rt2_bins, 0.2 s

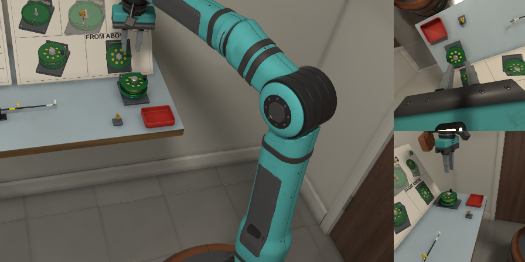R 504 427 197, -1 0 -100, -27 96 0, 27. Camera -626 282 1030, 71 -6 -70, 8 -98 16

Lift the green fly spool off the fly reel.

0 138 123 97 129 128 138 193
